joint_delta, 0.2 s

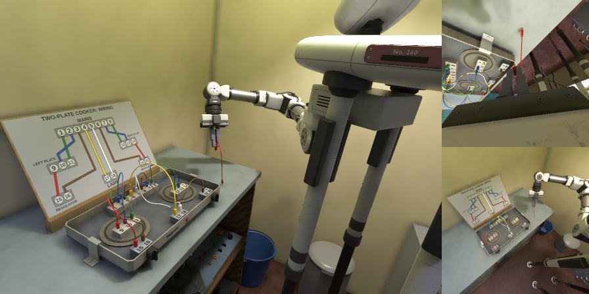R joints 36 95 -82 109 125 -96 -89, 585 177 184, -45 11 -89, -25 -97 1, 7. Torso joints 674. Base. Camera -227 710 539, 77 -53 -35, -54 -84 9

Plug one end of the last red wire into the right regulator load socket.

R469462473505515524510493 T499 B500500500
